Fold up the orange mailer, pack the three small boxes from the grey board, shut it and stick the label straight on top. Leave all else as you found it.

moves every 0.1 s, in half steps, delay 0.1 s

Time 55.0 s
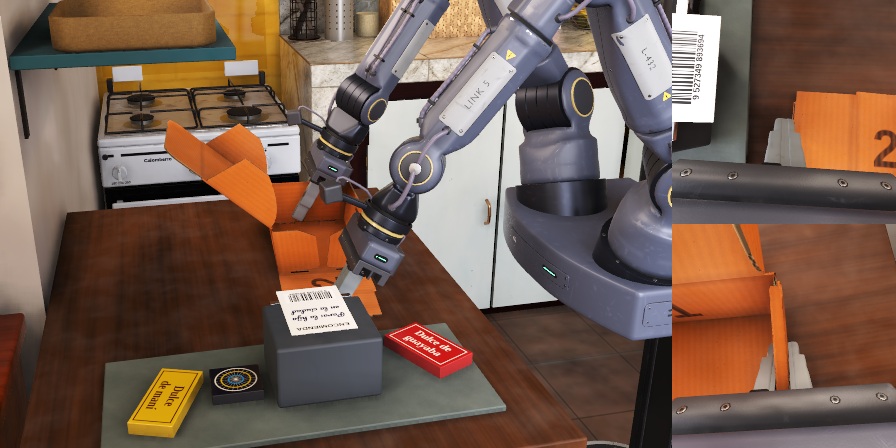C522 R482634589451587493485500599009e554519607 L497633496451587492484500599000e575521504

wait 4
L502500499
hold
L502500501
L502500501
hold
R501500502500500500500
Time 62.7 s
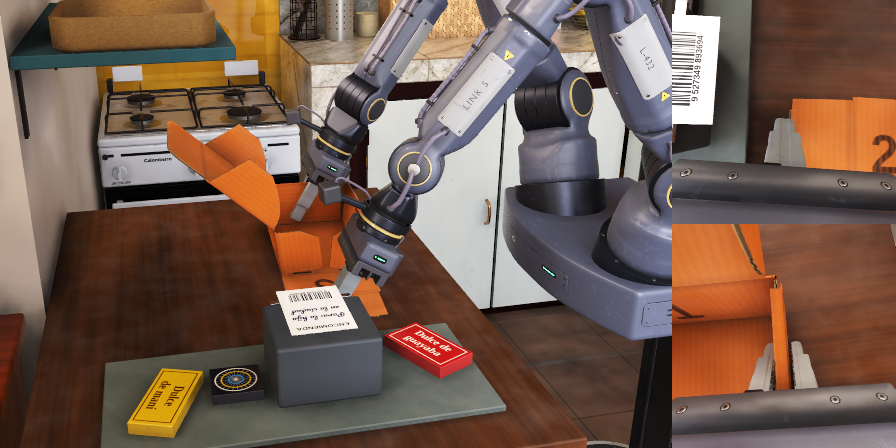C522 R481633588450586490482501598019e554519608 L497633496451587492484500599000e575521505

hold
R502502501501500502500
R502502501501500502491
hold
hold
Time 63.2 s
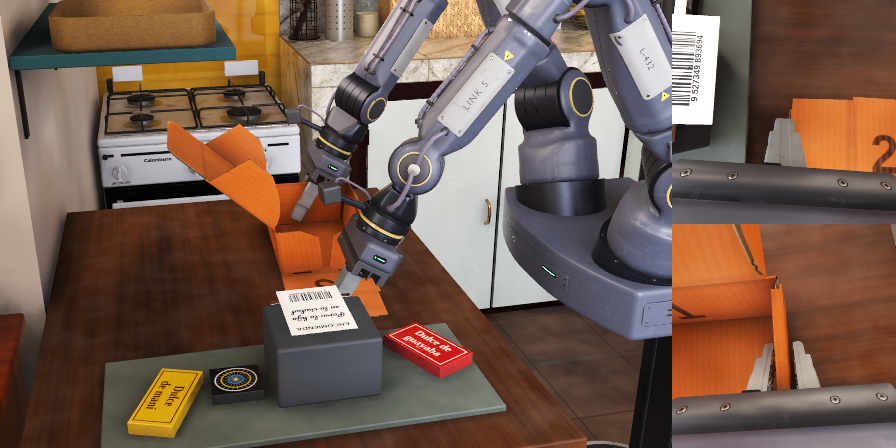C522 R482633588450586490482501598019e554519608 L497633496451587492484500599000e575521505

hold
hold
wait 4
L504498499
L504496499
hold
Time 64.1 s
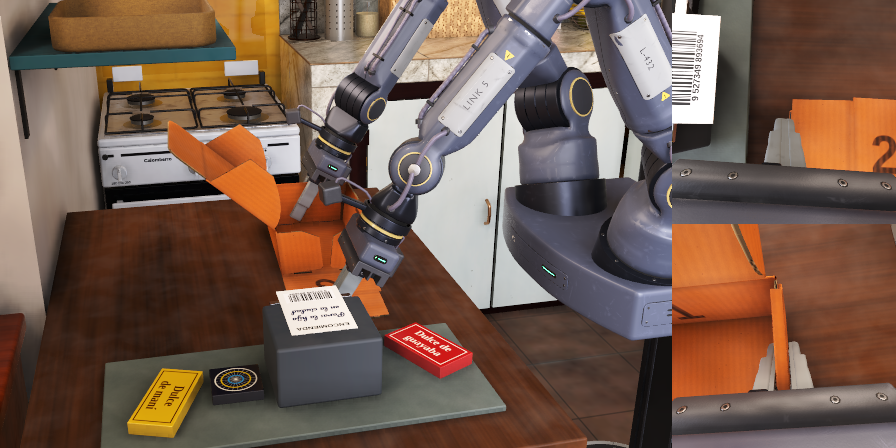C522 R482633588450586490482501598010e554519608 L497633496451587492484500599000e575521504

L502498501
hold
R501502502501500502510
R499518504
R498538507501502504520
R497542511507502508500
R493536512515500514500
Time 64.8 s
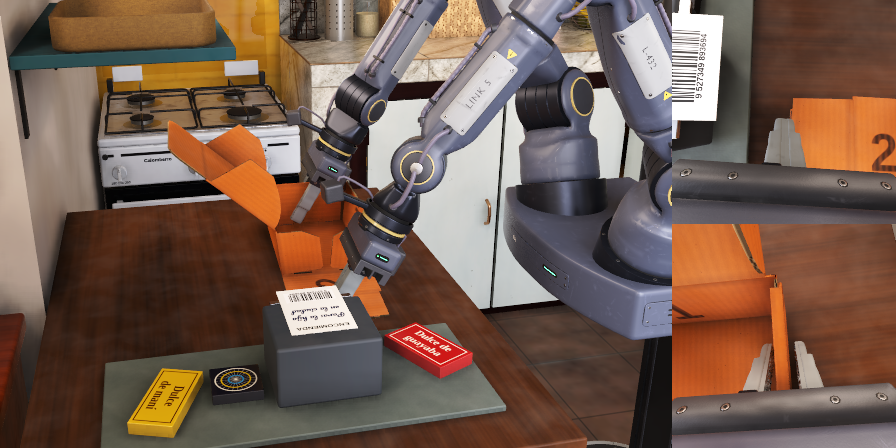C522 R482634588450586490482501598030e553519607 L498633496450586492484500599000e575520504

R491532513521500521500
R491528511524500526500
R490528507527498528500
R489528505527498529500
R490534503521500527500
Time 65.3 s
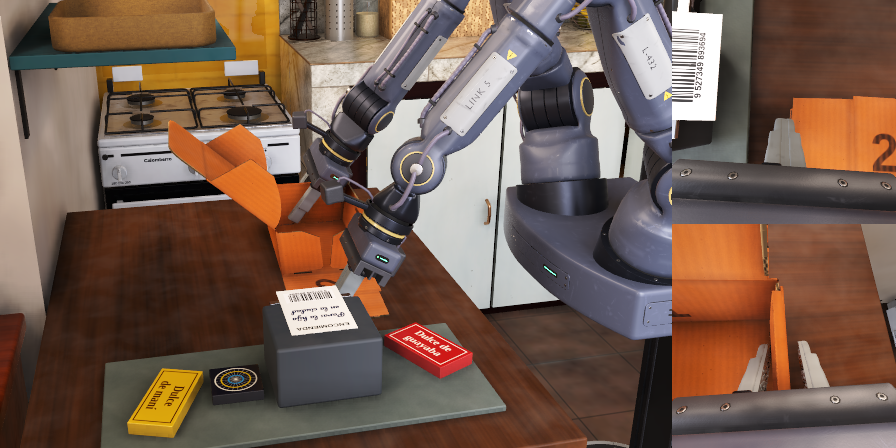C522 R480633590442581505480480596031e560523585 L498633496450587492484500599000e575521504

R497502503498502501500 L498502501
hold
hold
R502502499502500508503
hold
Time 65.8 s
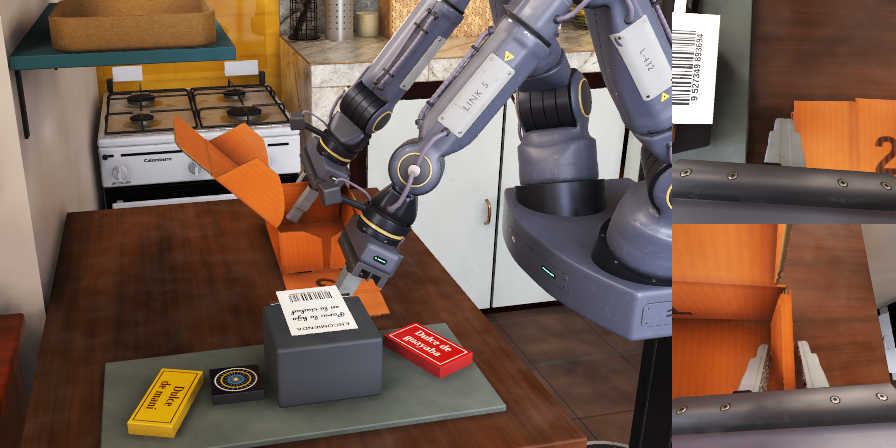C522 R479633590442582506477477595030e561522586 L497633496451587492484500599000e575521504

R502502501500502506493
R502498499494506508500
R501496496488508510482
R503502495482506501500
R507508496478504490476 L502498501
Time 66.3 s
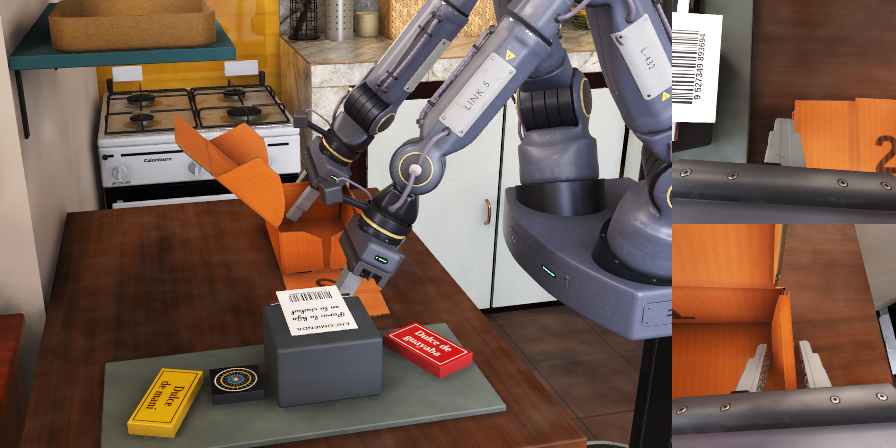C522 R479632590439579505481480596033e562523583 L498633496451587492484500599000e575521504

R508516500477502484500 L508498500500496500500
R507520504480502483500 L515500495500494500500
R506526507492502488500 L512510499
R504528507 L505520503
R502526506 L498518509
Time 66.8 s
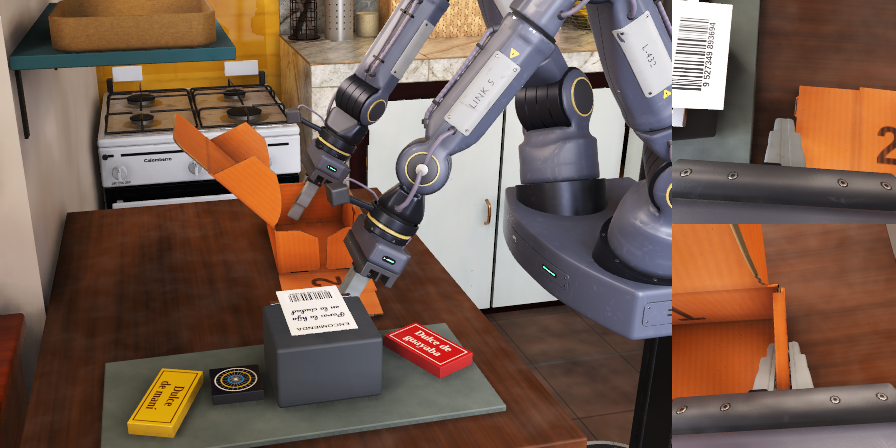C522 R481633588449585490482501598010e554519606 L500634496451587491481500598000e575520506

L497506511
L496500516
L496500516
L498494515500500500500
L498486515502500501500
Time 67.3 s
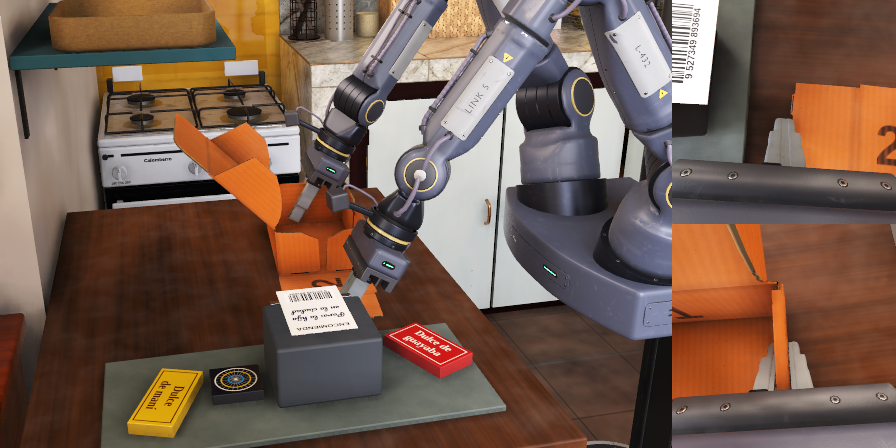C522 R481634588450586491482500598010e553520607 L500636497451587490481500598000e573521509

L497478518511500503500
L497472520522502504500
L496470522533502505500
L497468524540502507500
L494466531545502510500
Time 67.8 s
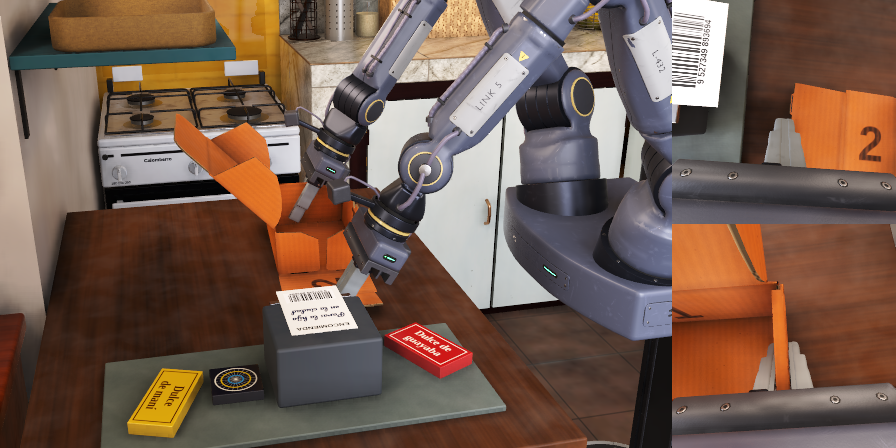C522 R481634588451587492482499598010e553520607 L499631498450586500480488597000e579520497

L494468535545502510500
L493472540545502510500
L492476544545502510500
L491482548540502509500
L491490548535502506500
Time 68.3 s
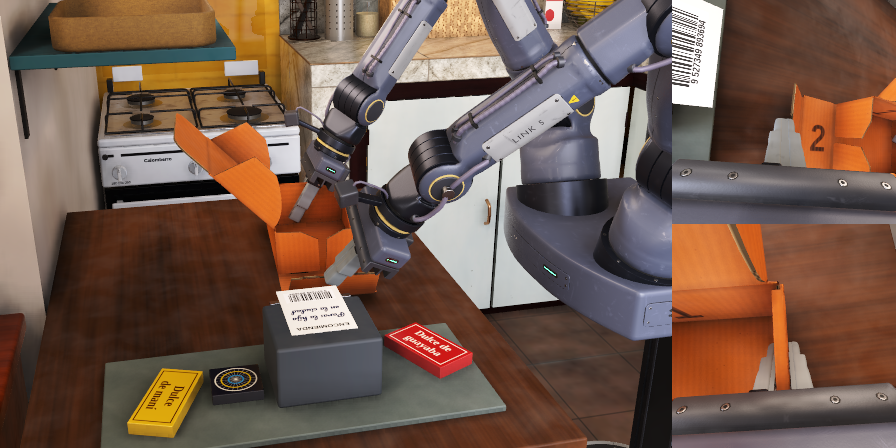C522 R481634588451587492482499598010e553520607 L498623504443576532483451586000e590530469

L490506545
L492520536504502501500
L493524527493502498500
L499508517489500497514
L500490513489500499500
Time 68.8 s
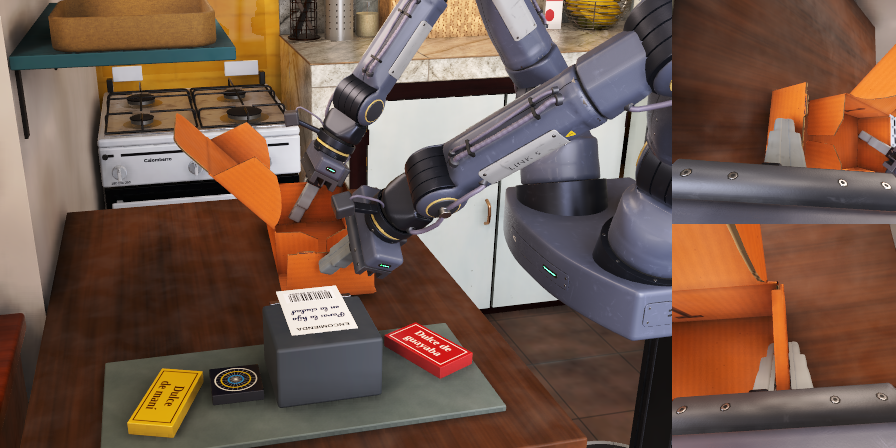C522 R481634588451587492482499598010e553520607 L496624513441569542485440578000e588536464

L498478515494500500536
L498476515500500500500
L499482517506500500540
L498496515518500503500
L497506518524500505500
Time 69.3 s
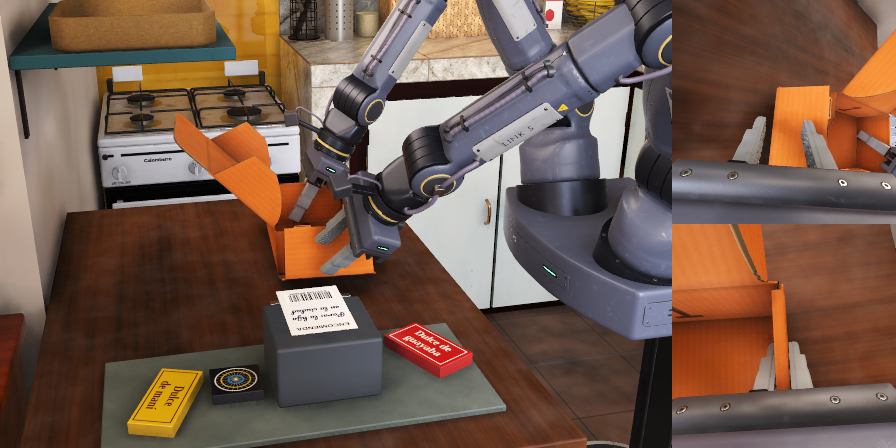C522 R481634588451587491482500598010e553520607 L496620516441571540485442580046e588531469

L497518518531500506500
L497522518533500507500
L497516509523500506500
hold
hold
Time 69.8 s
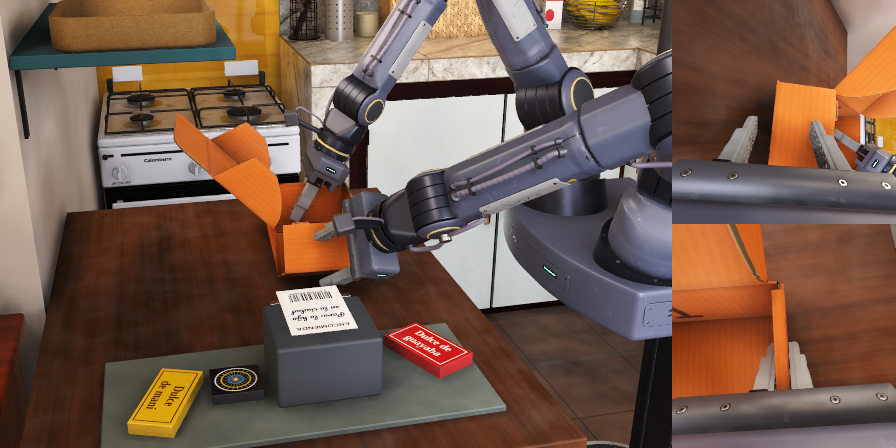C522 R481634588451587492482499598010e553520607 L495624520438556555488424563057e589551452

hold
L492500517498504499500
L484496530495506497500
L483486541491504498500
L488476543487502498503
